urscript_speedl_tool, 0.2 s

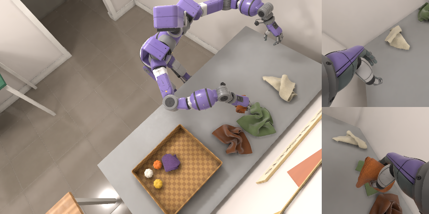R 275 1175 519, 11 99 -2, 99 -11 -11, 25, tips 15 27 124, 21 68 125, 4 67 125, -12 63 121. L 536 1159 978, 0 100 0, -73 0 68, 52, tips 14 -13 124, 21 -80 125, 4 -80 126, -13 -81 122. Base. Camera 1311, -17 89 42, 98 19 0

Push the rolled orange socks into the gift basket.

speedl(in_tool([-0.081, 0.060, -0.005, -0.06, -0.07, 0.60]), a=5) # right
rq_move(190) # right
set_thumb([0.000, 0.000, 0.000]) # right
set_index([0.000, 0.000, 0.000]) # right
set_middle([0.000, 0.000, 0.000]) # right
set_ring([0.000, 0.000, 0.000]) # right
speedl(in_tool([0.000, 0.000, 0.000, 0.00, 0.00, 0.00]), a=5) # left
rq_move(117) # left
set_thumb([0.000, 0.000, 0.000]) # left
set_index([0.000, 0.000, 0.000]) # left
set_middle([0.000, 0.000, 0.000]) # left
set_ring([0.000, 0.000, 0.000]) # left
set_base([0.000, 0.000, 0.00])
